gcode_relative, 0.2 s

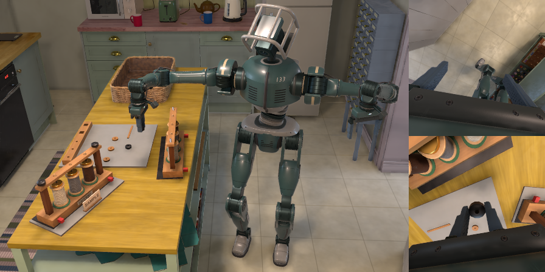R 420 -524 185, 0 -1 -100, 99 11 0, 31. L 288 441 219, 0 1 -100, 48 -87 -1, 110. Base. Camera 1982 285 1179, -81 -26 -52, -29 96 -3

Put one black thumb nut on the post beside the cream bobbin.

T1 G91 G1 X13.4 Y23.4 Z8.9 A-0.1 B0.0 C8.5 S17.1
